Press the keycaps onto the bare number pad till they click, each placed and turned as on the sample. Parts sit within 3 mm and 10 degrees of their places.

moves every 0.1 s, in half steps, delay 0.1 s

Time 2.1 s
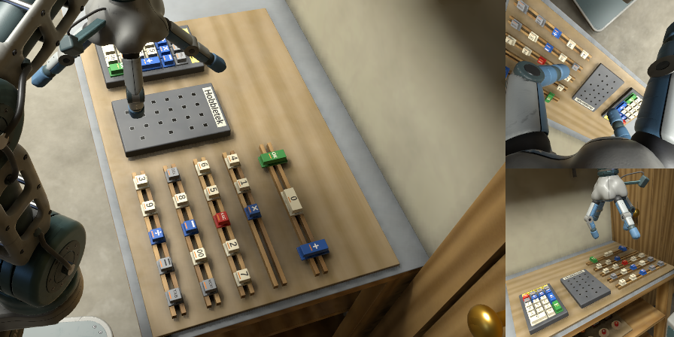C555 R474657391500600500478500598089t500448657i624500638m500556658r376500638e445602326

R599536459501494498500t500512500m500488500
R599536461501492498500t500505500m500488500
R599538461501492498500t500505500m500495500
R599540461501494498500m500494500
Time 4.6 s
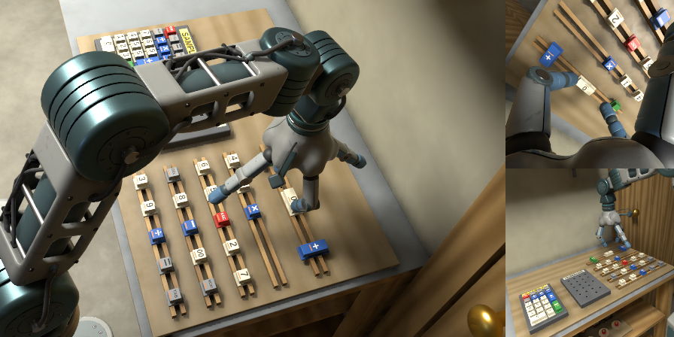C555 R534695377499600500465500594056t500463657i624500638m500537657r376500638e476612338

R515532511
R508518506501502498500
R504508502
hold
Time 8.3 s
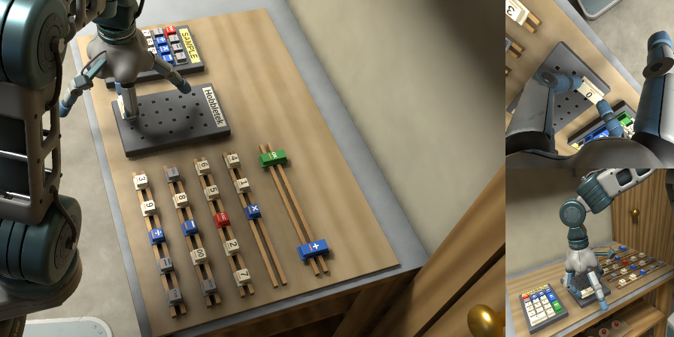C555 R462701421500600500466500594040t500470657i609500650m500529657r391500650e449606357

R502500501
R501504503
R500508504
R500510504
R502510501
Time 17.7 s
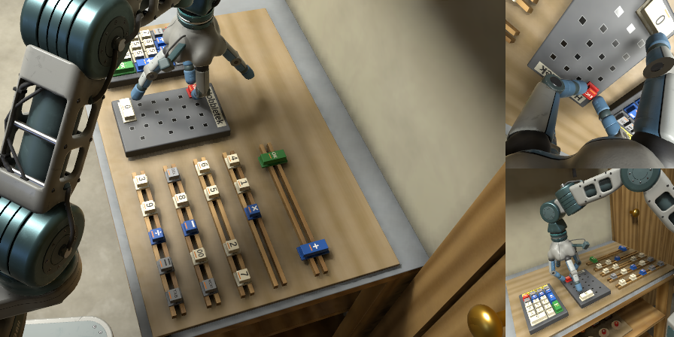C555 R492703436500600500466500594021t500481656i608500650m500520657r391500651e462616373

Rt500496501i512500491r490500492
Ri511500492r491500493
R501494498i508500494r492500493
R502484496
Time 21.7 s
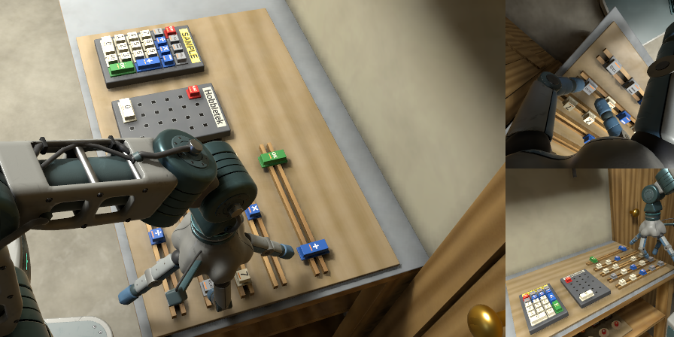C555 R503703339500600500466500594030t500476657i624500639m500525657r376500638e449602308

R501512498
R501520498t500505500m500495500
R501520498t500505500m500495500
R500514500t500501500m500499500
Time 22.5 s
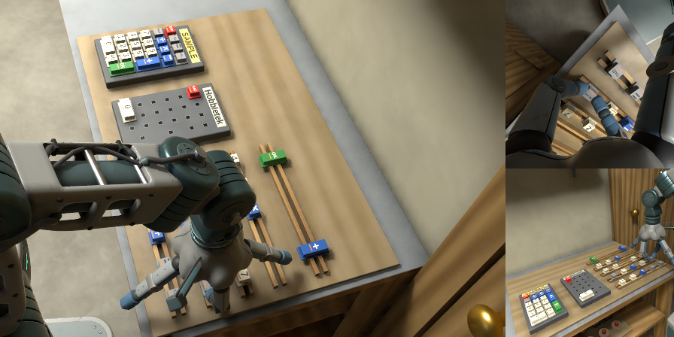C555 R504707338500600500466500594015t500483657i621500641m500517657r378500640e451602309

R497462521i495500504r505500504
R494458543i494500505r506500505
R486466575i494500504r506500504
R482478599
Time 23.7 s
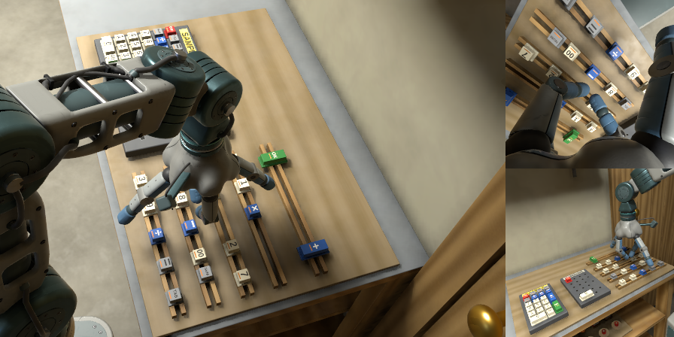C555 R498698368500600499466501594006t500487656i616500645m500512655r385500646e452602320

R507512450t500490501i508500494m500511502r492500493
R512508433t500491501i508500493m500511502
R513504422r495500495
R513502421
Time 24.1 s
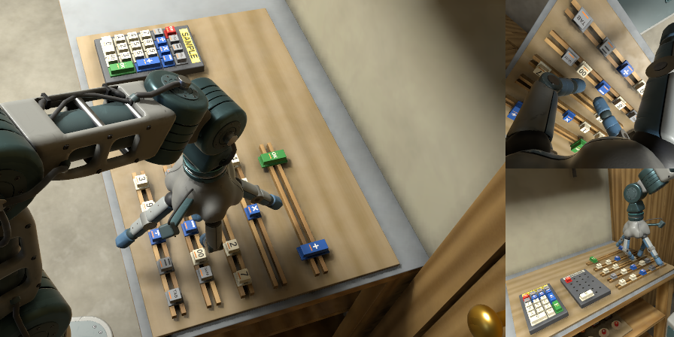C555 R500700357500600500466500594027t500477657i623500640m500522657r378500640e451602316

R512508429500500500500i501500499
R510516443
R505520463500500500500
R504518482
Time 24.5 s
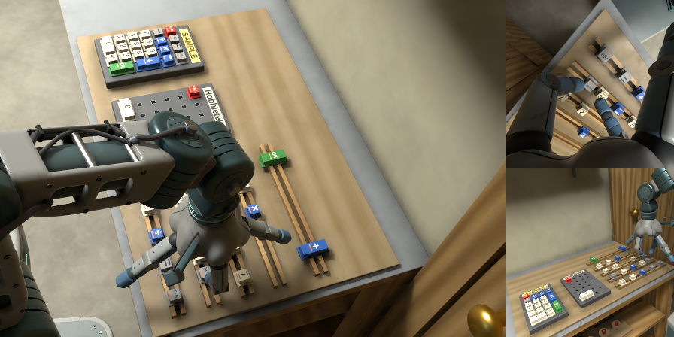C555 R502702343500600500466500594030t500476657i624500638m500524658r376500638e449602309

R501516494
R501514498
R500510500
hold
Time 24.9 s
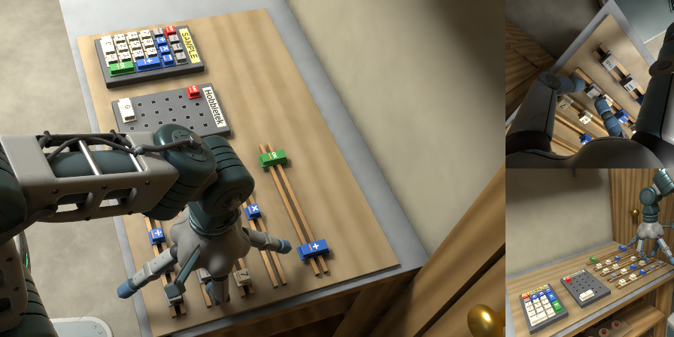C555 R503705341500600500466500594030t500476657i624500638m500524658r376500638e450602309

R502502496
R504500491
R505500485
R505500483
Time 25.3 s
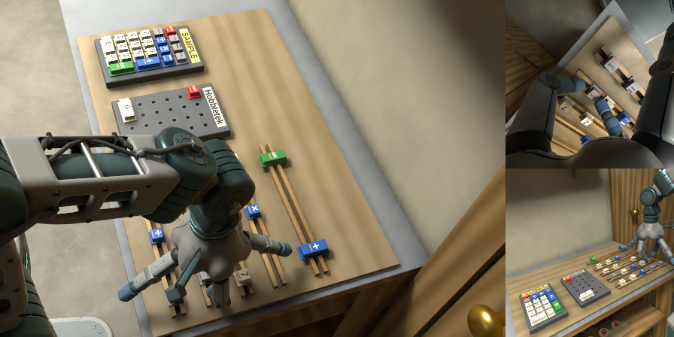C555 R503706340500600500466500594030t500476657i624500638m500525658r376500638e450602309

R505500483
R506500487
R502496495
R499492502
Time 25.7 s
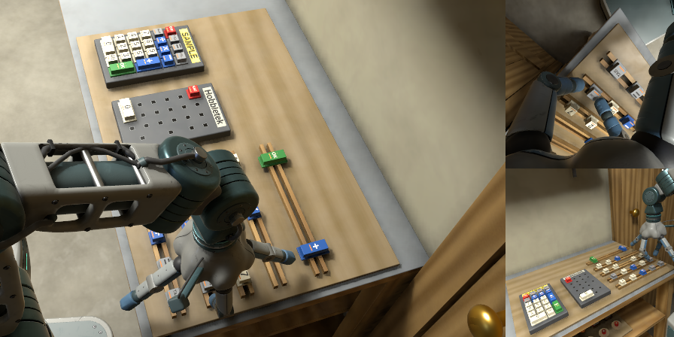C555 R504706337500600500466500594030t500476657i624500638m500525658r376500638e450602308

R496490509
R494490513
R498494510
hold
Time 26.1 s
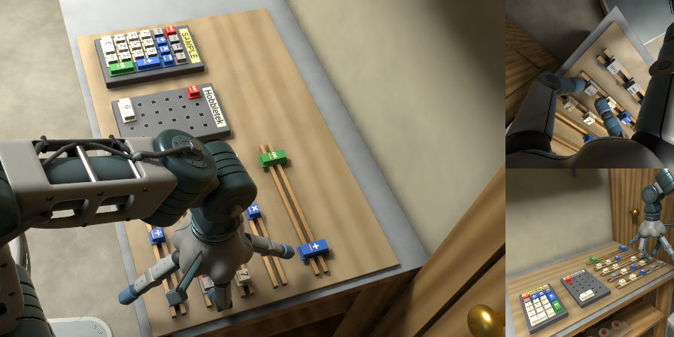C555 R504704339500600500466500594030t500476657i624500638m500525658r376500638e449602308

R500500500
hold
hold
R500510500t500504500m500495500
R500520500
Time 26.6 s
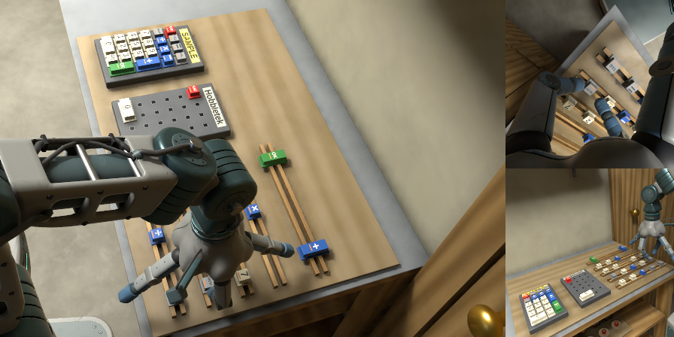C555 R504704339500600500466500594030t500476657i624500638m500524658r376500638e449602308

R500522500t500504500m500495500
R500514500t500504500m500495500
Rt500504500m500495500
Rt500501500m500498499
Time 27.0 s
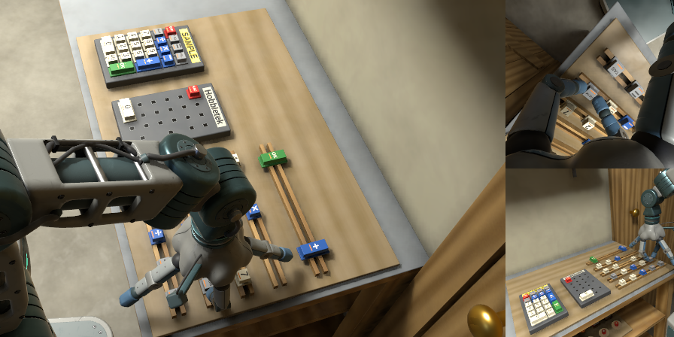C555 R504707339500600500466500594018t500481657i624500638m500518658r376500638e451602309

R500488500t500503498i497500502m500494497r502500501
R498476504i494500505m500494497r505500504
R496462520t500504499i493500506r507500506
R494456543t500503499i493500505r507500505
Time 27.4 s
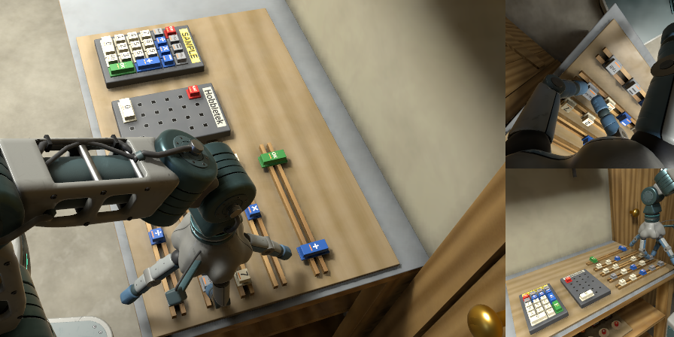C555 R503704340500600500466500594015t500483656i620500641m500516657r379500641e450602309

R488466576i493500505r507500505
R484478600i493500505r507500505
R482490610
R479496611i495500503r505500503
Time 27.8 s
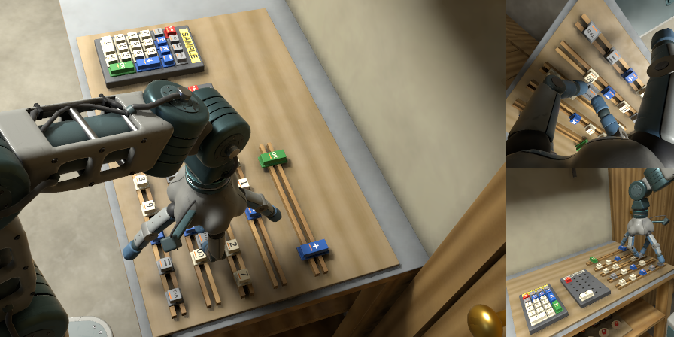C555 R500698357500600500466500594015t500483657i612500647m500516657r388500647e449602313

R480500609i496500503r505500503
R482500610
R482500610
R480500609
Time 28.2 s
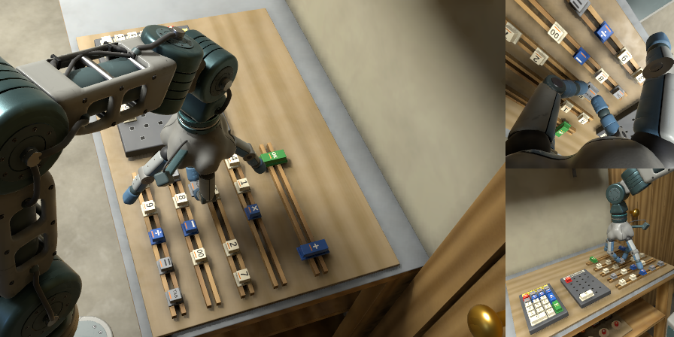C555 R496697380500600500466501594015t500483657i608500650m500516657r393500650e454603327

R480500609
R481500612
R481500612
R480500609
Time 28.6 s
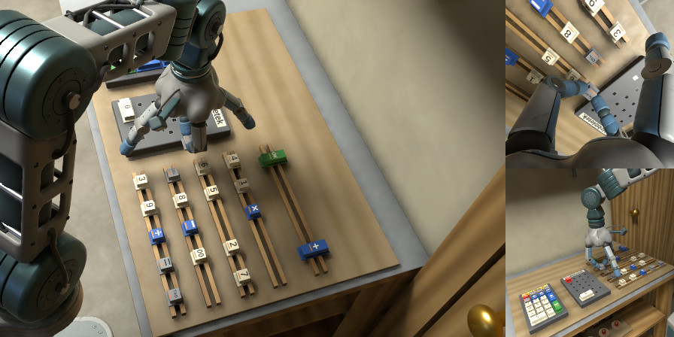C555 R491697403500600499466501594015t500483657i608500651m500516657r393500650e457605343

R480500609
R481502606
R485504592
R488508571
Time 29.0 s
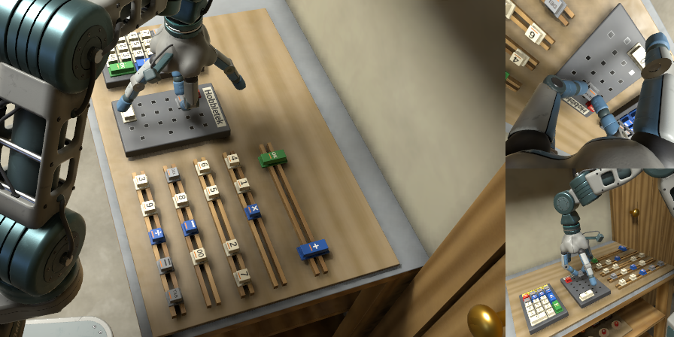C555 R487698426500600499466501594015t500483657i607500651m500516657r393500650e458610361

R493516541
R497522516
R499514502
hold
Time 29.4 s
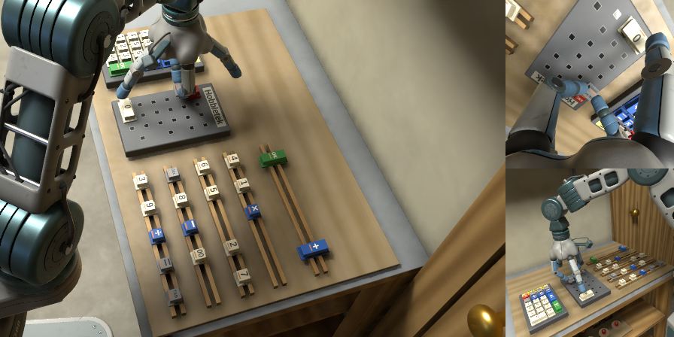C555 R486701433500600500466500594015t500483657i607500651m500516657r393500650e459613370

hold
hold
hold
R500506500
R501510503
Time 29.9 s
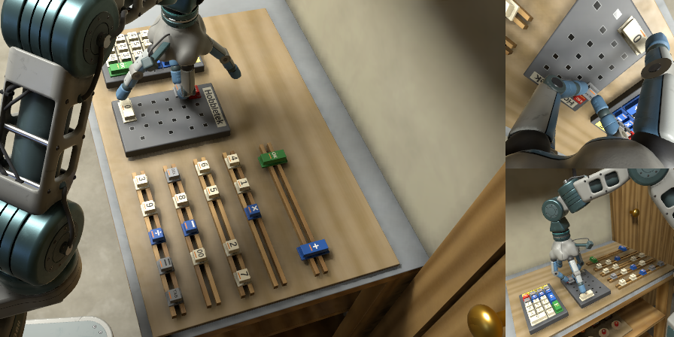C555 R485701433500600500466500594015t500483657i607500651m500516657r393500650e458613370

R501512503
R500510500
hold
hold
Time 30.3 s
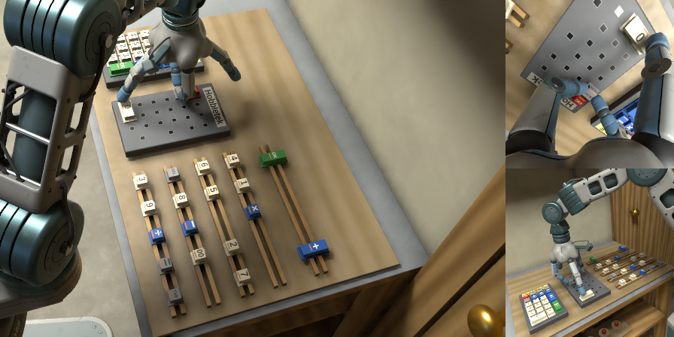C555 R485703433500600500466500594015t500483657i607500651m500516657r393500650e459614371

R500500500
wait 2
Rt500502499m500498499
Rt500500501m500500499
Rt500498500m500502500
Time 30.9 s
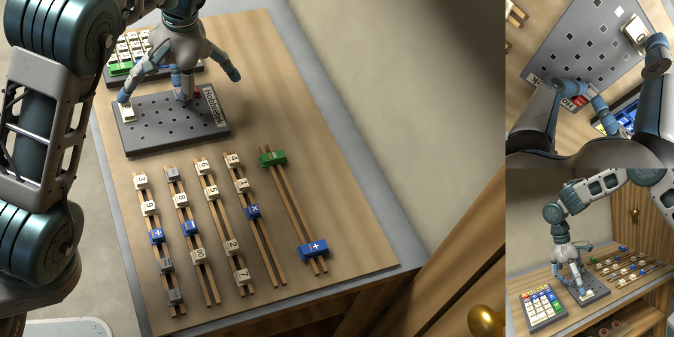C555 R485704433500600500466500594015t500483657i607500651m500516657r393500650e459614371

Rt500496500m500504500
Rt500493499i505500497m500507500r495500497
Rt500495500i510500493r490500493
Ri512500491r487500491
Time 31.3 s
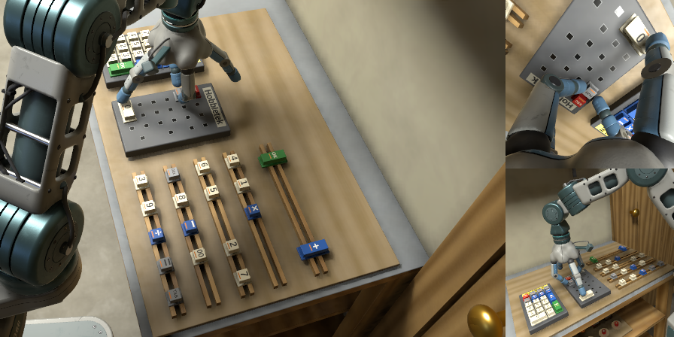C555 R485704433500600500466500594023t500478657i609500650m500520657r392500650e459614371

Ri510500492r489500492
R501494498i507500494r493500494
R502484496i505500496r496500496
R505482485
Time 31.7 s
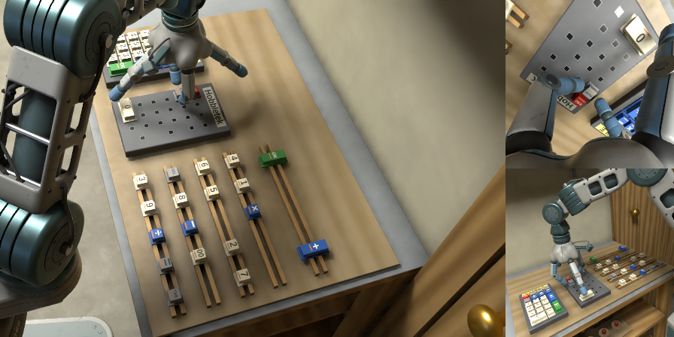C555 R485703433500600500466500594030t500476657i621500641m500524657r379500641e459613371

R512490468r498500498
R512504464
R507514479
R501520494
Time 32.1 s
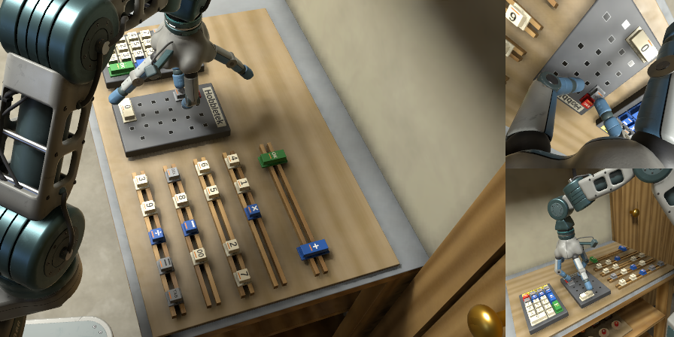C555 R487701428500600500466500594030t500476657i624500638m500524657r377500638e459612366

R500524500m500501501
R501526498
Rm500504504
R501510494m500506505
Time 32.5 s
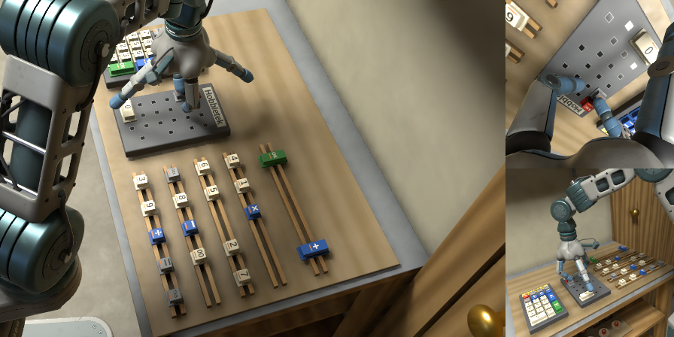C555 R487703428500600502466498594026t500476657i624500638m500520654r376500638e459612366

R501488494m500507506
R505480485m500507505
R509484469
R518492440m500499499
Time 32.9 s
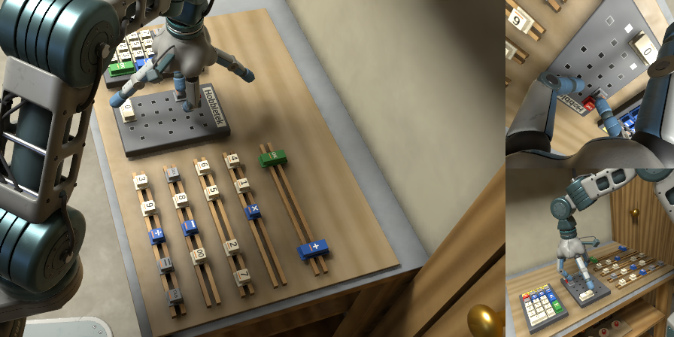C555 R488701427500600501466499594032t500476657i624500638m500526659r376500638e459611365

R528498412m500498498
R536498395m500498498
R537498387m500499499
R536500389e503490418
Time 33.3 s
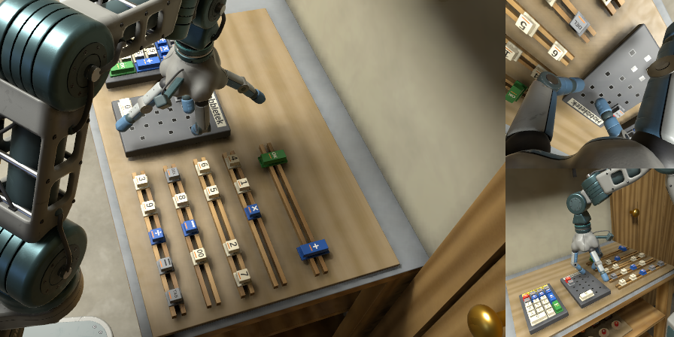C555 R494700410500600500466500594031t500476657i624500638m500525658r376500638e460607352

R536500389
R537500387
R536500389
R536500389
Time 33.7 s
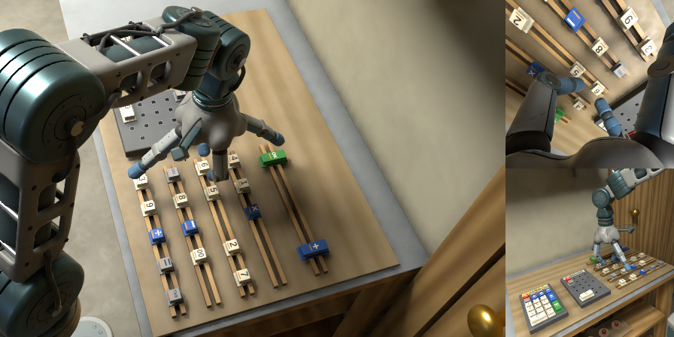C555 R502700387500600501466500594030t500476657i624500638m500525658r376500638e460605335

R537500387
R536500389
R536500389
R534504399
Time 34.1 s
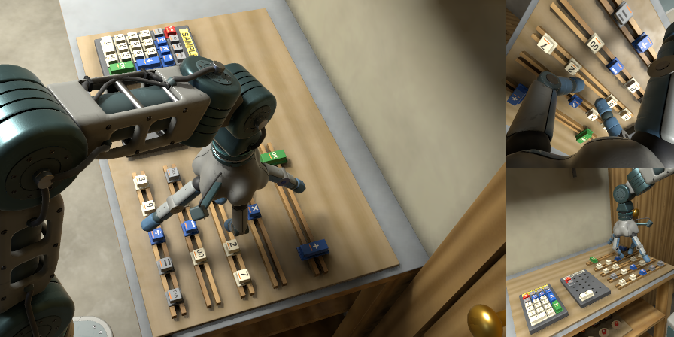C555 R510700364500600501466499594030t500476657i624500638m500525658r376500638e458604322

R527514416
R520520441
R513516462
R507510479
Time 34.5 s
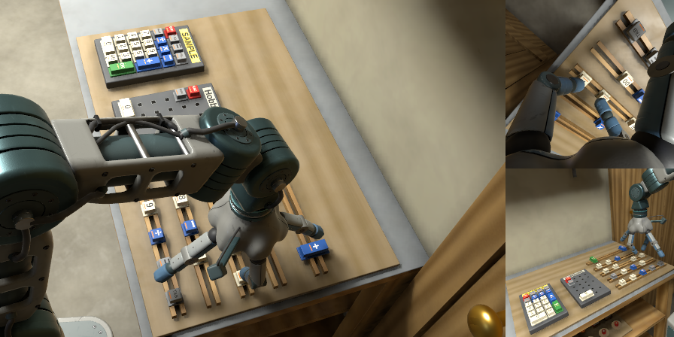C555 R516702346500600501466499594030t500476657i624500638m500525658r376500638e459604315

hold
hold
hold
hold
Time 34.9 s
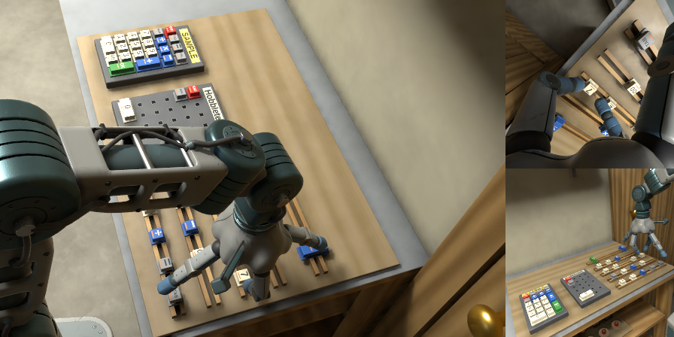C555 R517704343500600500466500594030t500476657i624500638m500525658r376500638e460604314

R500512500t500504501m500494500
R500522500
R498520499t500505500m500494500
R500512500t500506500m500494500
